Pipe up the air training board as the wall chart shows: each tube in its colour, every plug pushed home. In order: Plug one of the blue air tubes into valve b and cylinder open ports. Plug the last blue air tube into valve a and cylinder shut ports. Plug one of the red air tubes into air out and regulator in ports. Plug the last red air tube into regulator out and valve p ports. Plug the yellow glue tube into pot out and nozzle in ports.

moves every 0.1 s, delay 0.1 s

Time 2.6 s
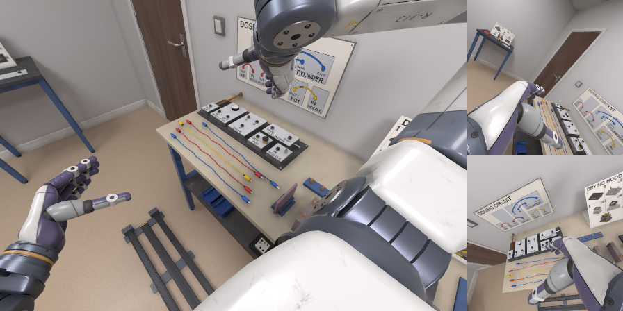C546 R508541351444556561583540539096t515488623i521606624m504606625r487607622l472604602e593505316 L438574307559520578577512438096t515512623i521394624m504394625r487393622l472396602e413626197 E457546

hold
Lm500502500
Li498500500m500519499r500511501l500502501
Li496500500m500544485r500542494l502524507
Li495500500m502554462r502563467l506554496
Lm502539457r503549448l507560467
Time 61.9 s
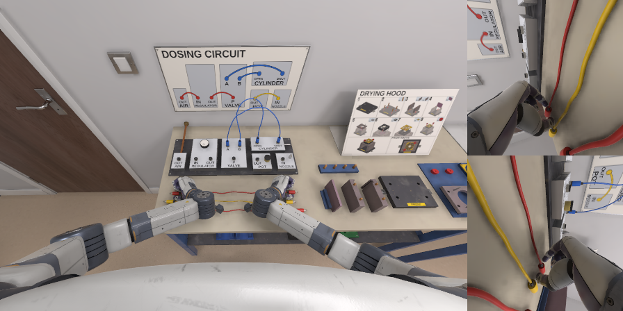C555 R559685336577564501499500600014t515526625i515568625m506544574r490541566l478539559e583628260 L441685334423564499501500400014t515474624i515433625m507457574r490460566l479461559e412622270 E500555

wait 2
Rt500506500i500495500 Lt500495500i500505500
R500501500
Rt500506500i500495500 Li501506500
Rt500505500i500494500 Lt501496500i501507500
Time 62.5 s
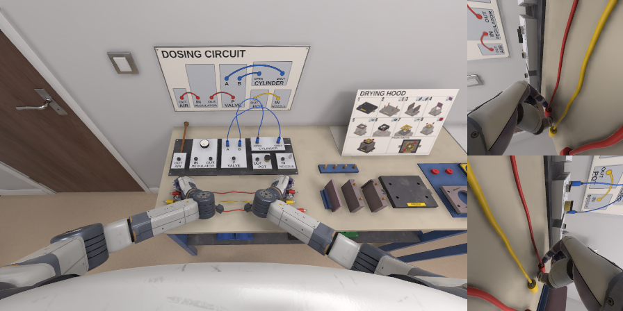C555 R559685336577564501499500600008t515531625i515564626m506544574r490541566l478539559e583628260 L441685334423564499501500400009t514470624i515435626m507457574r490460566l479461559e412622270 E500555

Rt501505500i501494500 Li501507499
Rt501505500i501493500 Lt500496500i501508499
Rt501503499i501495499 Lt500496500i501508499
Rt501507498i502491497m500500498r500500499 Lt501498500i501504499
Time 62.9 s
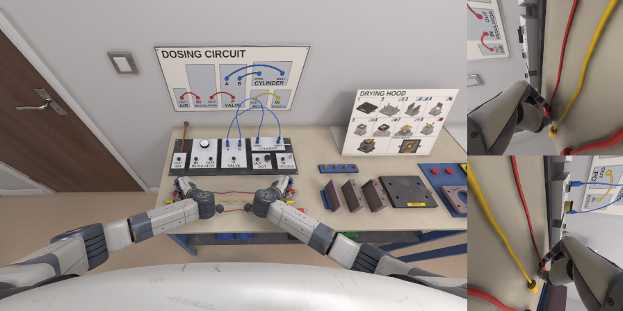C555 R559685336577564501499500600003t515534625i515561627m506544574r490541566l478539559e583628260 L441685334423564499501501400004t515467625i515440626m507457574r490460566l479461559e412622270 E500555

Rt501511496i502487495m500500497r500500497l501500497 Lt501494498i502508497m500500499r500500498l500500499
Rt501512496i502487495m500500497 Lt501490496i502512495m500500497r500500497l501500497
Rm500500497r500500497 Lt501489496i502513495r500500497
Rm500500497r500500497l501500498 Lt501489497i502513496m500500497r500500497l501499497
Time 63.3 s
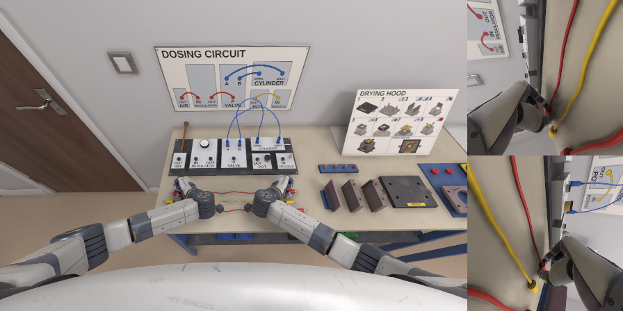C555 R559685336577564501499500600002t515535624i516560626m507544571r490540563l479539556e583628260 L441685334423564499501500400002t515466624i516441625m507456572r490460564l479461557e412622270 E500555

Rm500500497l500500498 Lt501489497m500500497r500500497
Rm500500497r500500497l500500498 Li502512496m500500497r500500497l500500498
Rm500500497l500500498 Lm500500497r500500497l500500498
R500500500m500500497r500501497l500501498
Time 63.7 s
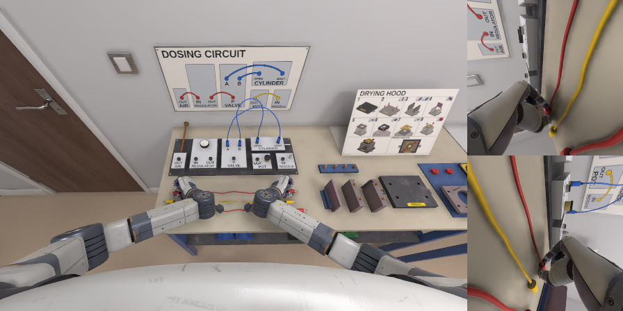C555 R559685336577564501499500600002t515535624i516560626m507544568r490540560l479539554e583628260 L441685334423564499501500400002t515466624i516441626m507456568r490460560l479460554e412622270 E500555

R500497500e503498503 L500498500m500500497r500499497l500499498
R500493500500500501500t501509497i502490497m500500497l500501499 L500493500500500499500
R498486501500500503500t501506498i501493498m500501498r499501499l500501499 L499486501501499497500t501490497i502510497m500500497l500499498e491494503
R497481501500501506500t501505499i501495499m500501500r499501500l500501500 L499480501502498494500t501494498i501506498m500499498r500499499l500499499
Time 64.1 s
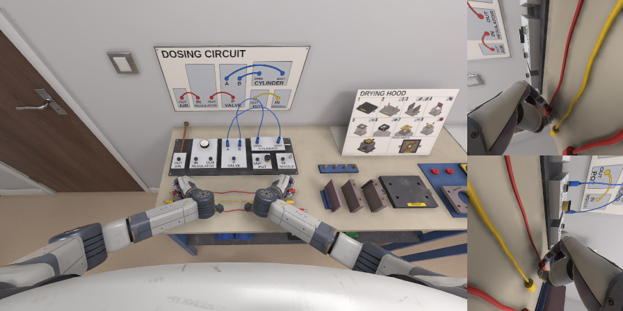C555 R559682336575566501499500600003t515535624i516560626m507544564r490541557l478541552e585627260 L441682334425566499502501400002t515466624i516441626m507456565r490459557l478459552e410621271 E500555

R495476503500501510500t500506498m500500502r500501501l500500501 L497477502503497490500t501495499i501505499m500499500r500498500l500500501
R493474504500501514500 L497475504504495487500m500500502r500499501
R490475505500501516500r500500501 L495475505504495485500r500500502
R488476507500501518500 L494476507504494483500l501500501
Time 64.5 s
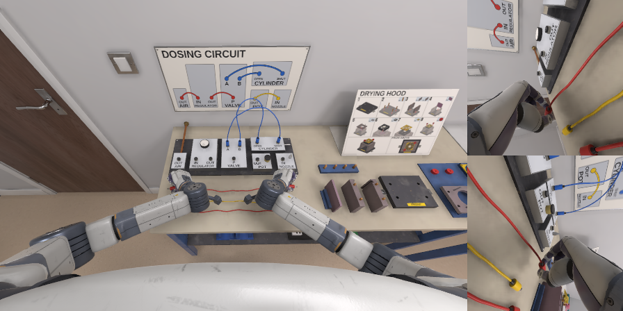C555 R555673337562578500500500600003t515535624i516561626m507544566r490542558l478541553e589626259 L440673336437578499508505400003t515467624i516441626m507456565r490458558l478459553e403618269 E500555

R484476509499501519500 L492477509504494482500
R480478511498502519500 L490478511503494482500
R475480514497502519500e492500512 L487479513502493482500
R472481516497502519500e489500516 L485481515501493482500
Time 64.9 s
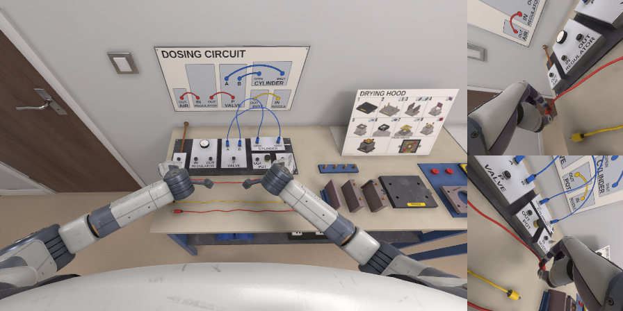C555 R548665341541591497502502600003t515535624i516561626m507544566r490542558l478541553e589626260 L438665339457590499517507402003t515467624i516441626m507456566r490458559l479459553e396614267 E500555

R471482517496502518500e484501516 L484484517501493482500
R469484518495502518500t501505499i500493498m500500501r500500501l501500501e479501517 L483485518500493482500
R467487519494503519500 L482486518500492482500
R466489518494504519500 L483488518500492483500e487487499
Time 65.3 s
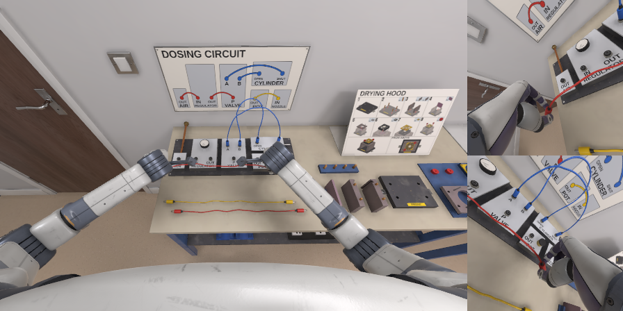C555 R532658349512599489504511599003t515534624i515560626m507544566r490542559l479541554e579626269 L431658347485599496530500405003t515467624i516441626m507456566r490458559l479459553e388608264 E500555

R464490517494504519500 L483490516499492484500
R462492515494504518500e480497518 L484491514499491484500
R460494512494505518500e491492523 L487493511498491484500
R459495509494505517500t501506498i501493498e499488524 L489494509499491484500
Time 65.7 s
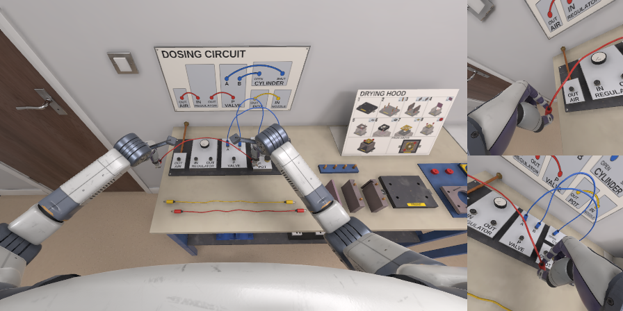C555 R515654355485597480506521597003t515534624i515560626m507544567r490542559l479541554e571624277 L426654353509599493541490409003t515467624i516441626m507456566r490458559l479459553e384604264 E500555

R458496507494505517500t501507498i501492498r500500499e500486523 L492495507499490484500
R456497506494506517500t501508497i502491497m500500499l500500499e499486522 L495497506499490485500
R453498506495506517500t501509497i502490496m500500498r500501498l500501498e490491517 L500498506500490485500
R451500507496506517500t501511497i502489496m500500497r500501498e478498509 L506499507501490486500
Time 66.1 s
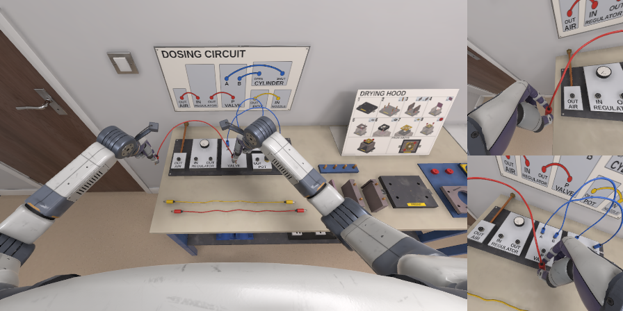C555 R498653357464590474507530595003t515534624i516560626m507544566r490542559l479541553e571620285 L424652355530595495549480415003t515467624i516441626m507456566r490458559l479459553e383604263 E500555

R448502508498506516500t501512496i502489496r500501498e469502503 L511501508502491487500
R447503510501506514500l500500499 L515502510504491488500
R448504512505505511500m500501499 L517504512507493490500
R452506514508504509500t501511497e471497503 L518507514510495492500
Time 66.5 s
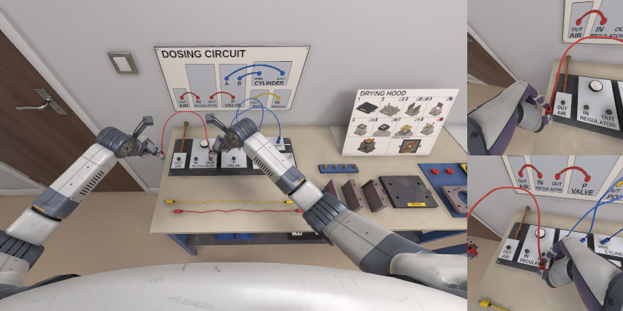C555 R476653361443579476508534594002t516535624i517560625m507544563r490543557l478542551e559619287 L430653360547588504555474421003t516467624i516441626m507456566r490458559l479459553e386607262 E500555

R460510515512502506500e483494507 L517510516514496495500
R470513517516502504500e492493509 L515514516517497497500t501494498i501507498m499500501
R483517515517501502500e498496505 L510517514517499498500t501493498i501508498
R492517512517500501500e500499501 L505518511516500499500t501492498i501509497m500500499r499500499l500500499
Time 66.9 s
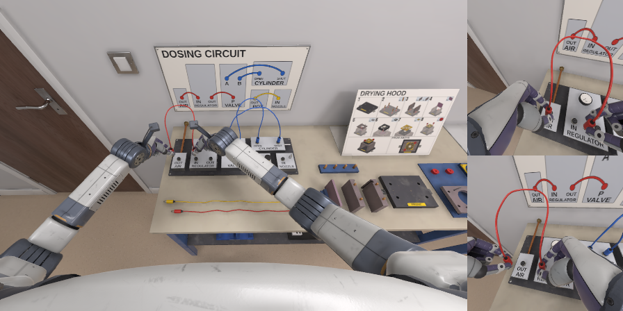C555 R459658369436577494508515599003t516535624i517560625m507545563r490543556l478542551e550617291 L437658368553581526557488419003t516466624i516441626m506456566r490458559l479459553e394616258 E500555

R497518508513500500500e500501497 L502518508513500500500t501491497i501510496m500500498r499499498
R499515505509500500500e500501498 L500515505509499500500t501489497i501511496m500499497l500499498
R500511503505500500500t501510497i501490497r499500499e501499501 L500510503505499500500t501488496i502511496r500499498
R501507502t501506498i500494498e502498502 L500507502t500492498i501508498
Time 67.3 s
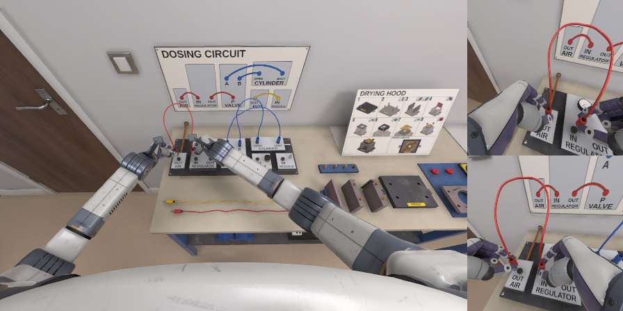C555 R458664371436577504508501600003t516535624i517560625m507545563r490543556l478542551e550617291 L437664371553577536558499418003t516466624i516442625m506455564r490457557l478458552e398619255 E500555

R501503501501501500500t500505499m500499502r500499501l501500501e501499501 Lt500495499i500505499m500500501r501500500l500501500
Ri500494499r500499502l501499502 L500501500m500501502r500501502l500501501
Rm499499503r500499502 Li501506498l501501502
Rr500500502 Lm500501502
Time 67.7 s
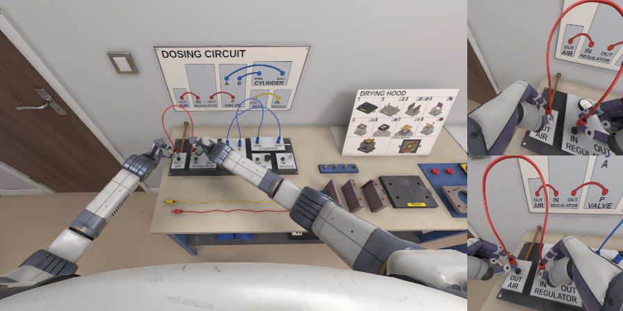C555 R459665372436577506509500600003t515534625i516560626m507544565r490542558l479541552e550616291 L437665371553577537558500419003t516467624i516441626m506456565r490458558l478459552e399620255 E500555

hold
hold
hold
hold
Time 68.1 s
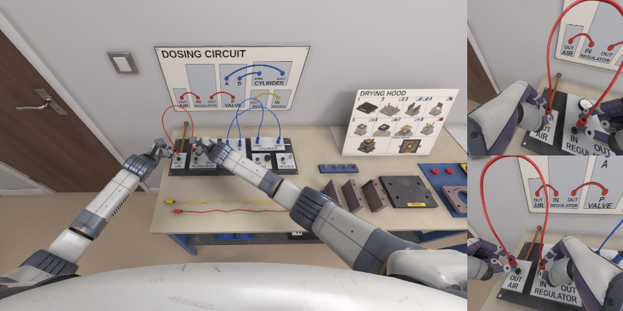C555 R459665372436577506509500600003t515534625i516560626m506544566r490542559l479541553e550616291 L437665371553577537558500419003t516467625i516441626m506456566r490458558l479459553e399620254 E500555

hold
hold
hold
hold
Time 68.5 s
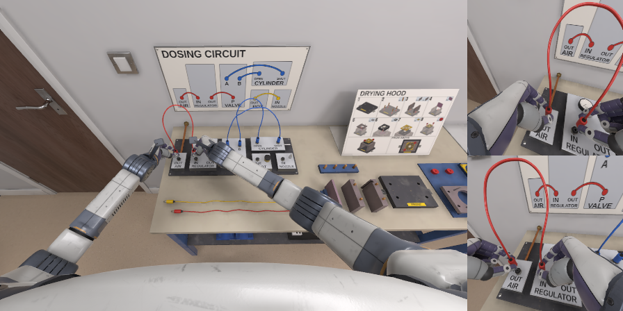C555 R459665372436577506509500600003t515534625i516560626m506544566r490542559l479541553e550616291 L437665371553577537558500419003t516467625i516441626m506456566r490458558l479459553e399620255 E500555

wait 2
R500504499501500499500 L500505500500500501500
R500509498502499499500 L499510500501500503500
R500510498502500499500 L500511499
R500509499502500499500e499500500 L500509499
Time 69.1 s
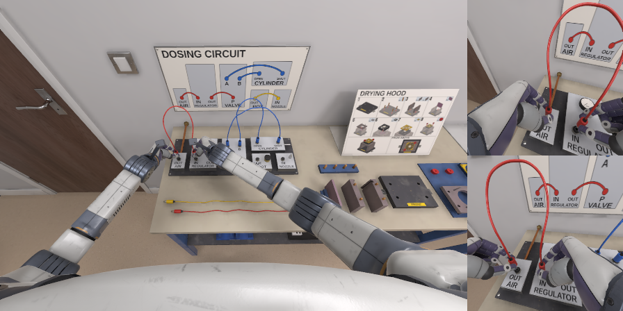C555 R459667372437577506508499600003t515534625i516560626m506544566r490542559l479541553e550617290 L437667371551577537558501418003t516467625i516441626m506456566r490458558l479459553e400621254 E500555

R500507500e501497503 L500507500
R501506501e501497504 L499506500
Re501498502
hold
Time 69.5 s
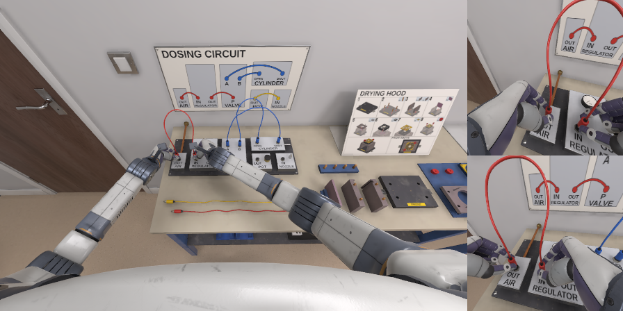C555 R459670372437577508508497600003t515534625i516560626m506544566r490542559l479541553e549616291 L437670371551578538558502419003t516467625i516441626m506456566r490458558l479459553e401622254 E500555

Rt500507498i501493498
Rt500508497i501492497r500500499
R500501500t500509497i502491497m500501499r500500498l500501499
Rt501517494i503483493m500500499r500500499 L500502500t500489496i502509497m500500501r500500501l500500501
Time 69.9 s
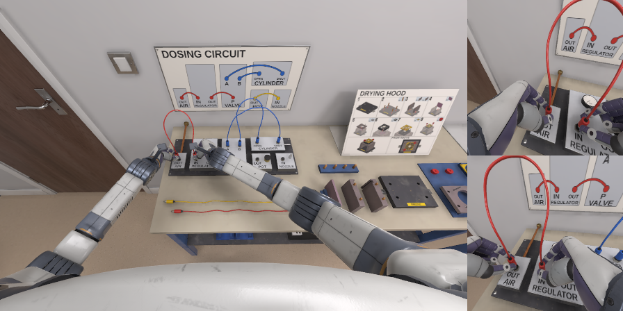C555 R459670372437578508508497600002t516535624i516560626m506544566r490542559l479541553e550616291 L437670371551578538558502419003t516467625i516441626m506456566r490458558l479459553e401622254 E500555

R500502500t501522492i503479491 L501502500t501481493i503517494
R500503499t501517494i503484494m500500498r500501499l500500499 L501503499t502473489i505526489m500499499r500500499l500500499
R500504499t501519493i503483493r500501498 L501504499t502470486i505530485m500499498r500499498l500499498
R500505499t502522491i504479491e501498503 L501506499t503468484i507533482m500500497r500499498
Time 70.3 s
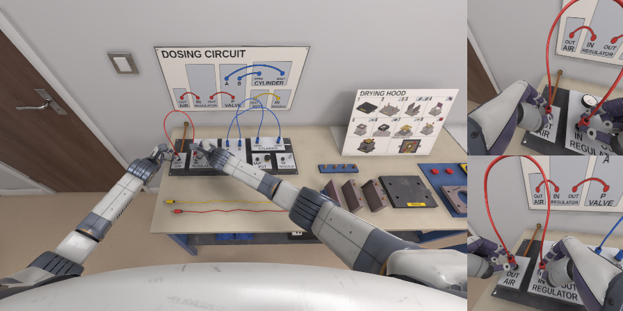C555 R459670371437578508508497600002t516535624i516559625m506544565r490542558l478541552e549616291 L437670371551578538558502419001t516465624i516441626m506456567r490458559l478459554e401622254 E500555

R500506499t502525489i504475489e501496505 L501507498t503467483i507535481m500500498r500499498
R500508499t502528488i505472487e501498503 L501508498l500500499
R500509498t503531485i505469484 L502508498m500499499
R500509498t504534483i506466481m500501499 L502510498t504468484
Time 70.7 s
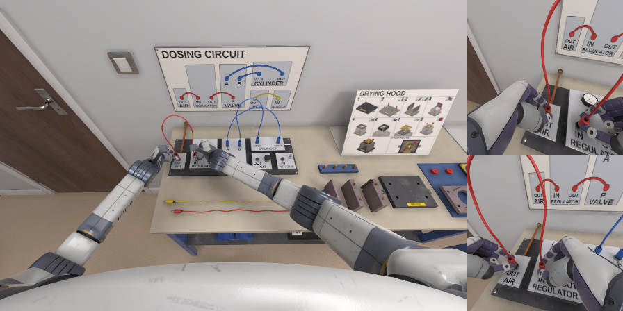C555 R459671371437577508508496600001t516536624i516559625m506545564r490543556l478541551e550615293 L437671371550577538558503419000t515464623i516441626m506455564r490457556l478458551e402623254 E500555

R501511497 L502511497
R500513497 L502513497
R500514497t503533484 L502514497
R501516497e499499501 L502515496
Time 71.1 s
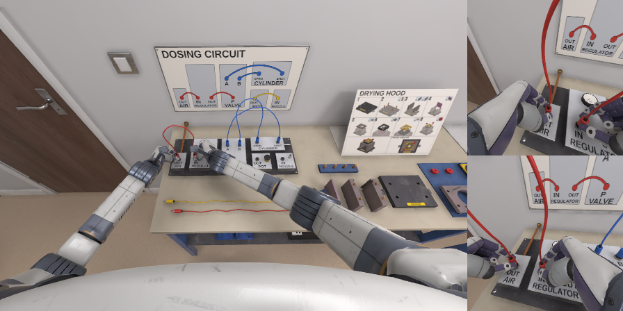C555 R458672371437577509508495600001t516537623i516560625m506546563r490543556l478541551e549616293 L437672371551577539558504419001t516463623i517441626m506455563r490457556l478459551e403623254 E500555

R501517496e499498502 L502517496
R501517497e499499501
R501517497 L502517496
R501514498 L502511497
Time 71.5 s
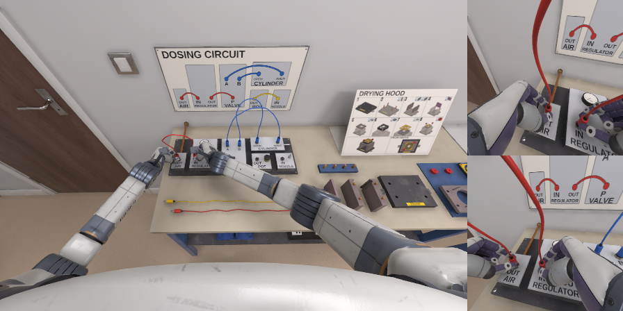C555 R458673371436577509508495600000t516538623i516561626m506546563r490543556l478541551e549615294 L437673371550577540558504419000t516463623i517440626m506455563r490457556l478459551e403623254 E500555

R500505498 L501506498
R500503498 L501504498
L501504498
hold
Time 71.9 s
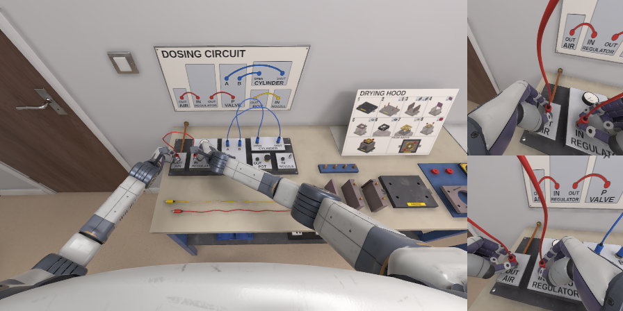C555 R459673371437577508508496600000t516538623i516561626m506546563r490543556l478541551e550614293 L437673370550577539558503419000t516463623i517440626m506455563r490457556l478459551e403623253 E500555

R501504498
hold
Rt504532483
hold
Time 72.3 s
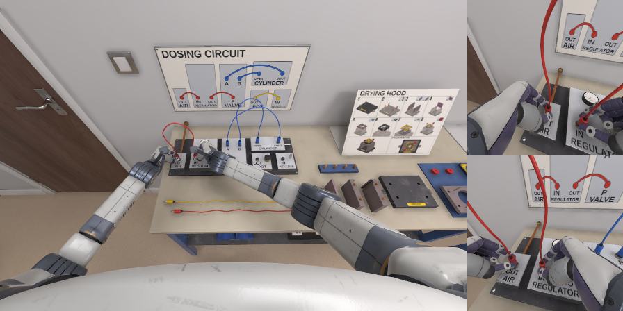C555 R459673371437577508508496600000t516538623i516561626m506546563r490543556l478541551e550614293 L437673370550577539558503419000t516463623i516440626m506455563r490457556l478459551e403623253 E500555

hold
hold
hold
hold
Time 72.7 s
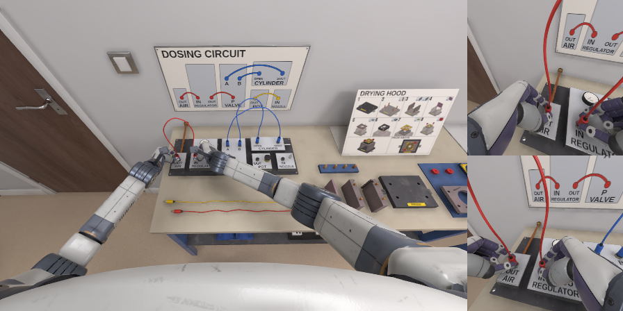C555 R459673371437577508508496600000t516538623i516561626m506546563r490543556l478541551e550614293 L437673370550577539558503419000t516463623i516440626m506455563r490457556l478459551e403623253 E500555

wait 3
R501503498t502517493i503481493 L501503498t502483494i503520493
R501502498t499500500i500499500 L501502498t500501500i500501500
Rt500498500i500502500 Lt500502500i499498500
R500501499t500496500i499503500 L502501499t500504500i499497500
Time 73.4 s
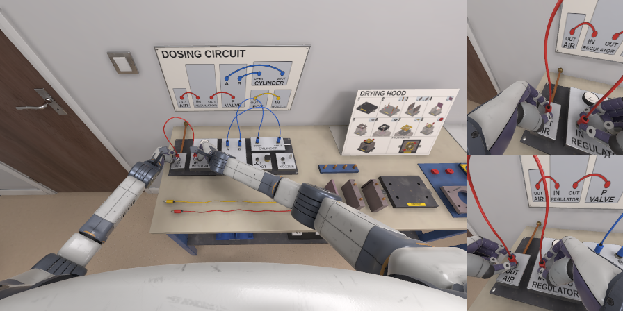C555 R459673371437577508508496600001t516537624i517562626m506546563r490543556l478541551e551614293 L437673370550578538558502419002t516463623i518439627m506455563r490457556l478459551e403623253 E500555

Rt499490500i499506499m500500502r500499502l500500501 L501500499t499509500i499494498m500500502r500501502l500500501
Ri499506499m500498506r500498504l500499504 Lt499508501i499495498m500502506r500502504l500500503
R500499499t499494501i499503500m500499504r500499503l500499503 Li498496498m500500506r500501503l500501503
R500498500i500499500m500499508r500499506l501498505 L499498500i499500500m500500506r500501507l501502505
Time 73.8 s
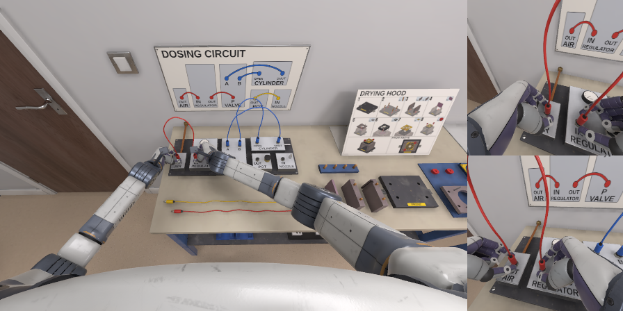C555 R459673370437578508508497600014t515528624i515569625m506544567r490541559l478541554e551614293 L438673369550578538558502419013t515472624i516432625m506456567r490459559l478459553e403623253 E500555

R504495500l501499504 L497495499t500501500m500500505l501501503
R508490499i500498500m500500505r500499505l501499504 L494490496500500501500m500501504
R516484496500500499500m500500502r500500502 L491484491499501502500m500500502r500500502l500500502
R523480492500500497500r500500502 L489479486499501503500i500501500m500500501e478487490
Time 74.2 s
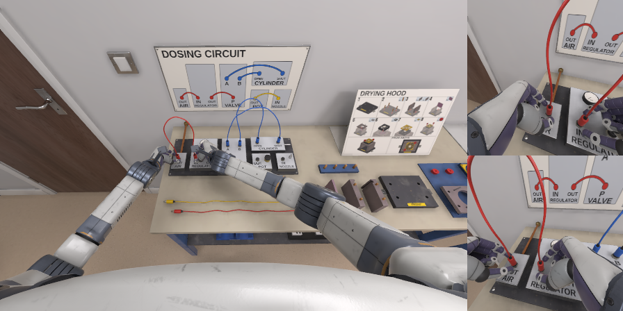C555 R461671370438578508508497600014t515527625i515568625m506544573r490540564l479539558e554614293 L437671369550578538558502419014t515473624i515432625m507456573r490459565l478460557e401622252 E500555

R531477485499500494500m500500501r500500501 L491477480498502506500
R535478479499499491500e543493501 L496478476497503508500l501500501
R539482473499499488500e543492499 L501482472496504511500
R541486469499499486500e540492496 L506485471496505514500
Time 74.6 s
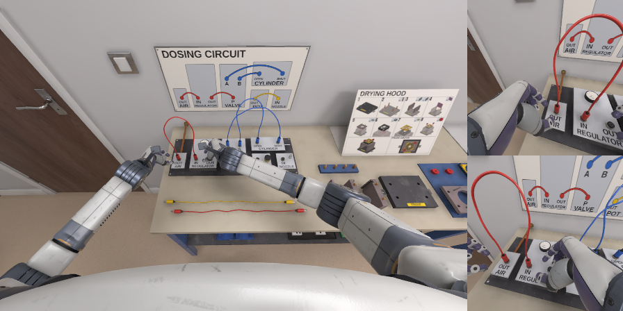C555 R473662364444583508508496600014t515527625i515568626m506543574r490540566l479539559e569613294 L433662361545583534556504417014t515473624i515432625m507456574r490459566l478460559e393617247 E500555

R540489467499499485500e536492495 L508488470495505514500l500501501
R540489467499499484500 L508489470495505514500
R541488467499499484500 L509489470495505515500
R541488467498499485500 L509489470495505515500
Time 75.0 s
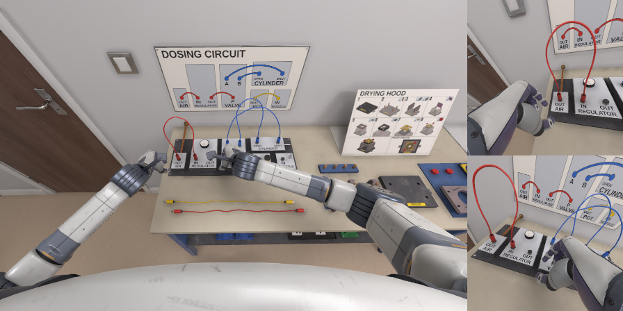C555 R491657351463592507507495600014t515527625i515568626m506543574r490540566l479539559e585610291 L435657348529592526549509413014t515473624i515432625m507456574r490459566l479461560e388614243 E500555

R541490467498499484500e528488495 L509489470494505515500
R541491468498499484500e525487495 L509490471494505515500
R541494472499499483500e522489495 L509494474494505515500
R540499475499499483500e519490494 L509499478495505515500
